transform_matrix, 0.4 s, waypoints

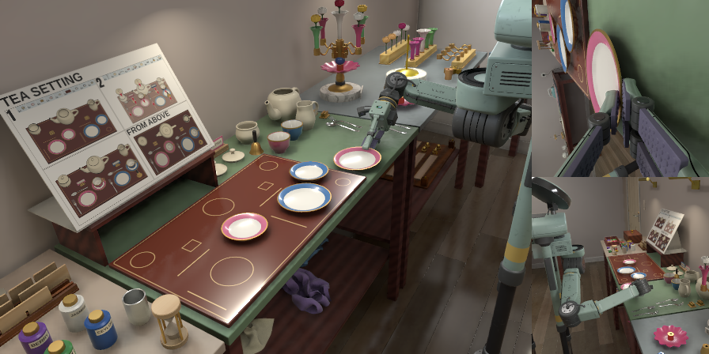R 546 -113 25, 6 86 -50, -3 -50 -86, 3. Base. Camera 120 1090 643, 49 -72 -49, -85 -51 -9
matrix: 0.998 -0.032 0.060 0.546 -0.068 -0.501 0.863 -0.113 0.002 -0.865 -0.502 0.025; gripper: 0.003
base: 0.000 0.000 0.000

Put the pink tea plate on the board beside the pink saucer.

matrix: 0.997 -0.039 0.066 0.551 -0.077 -0.498 0.864 -0.100 -0.001 -0.866 -0.499 0.065; gripper: 0.000
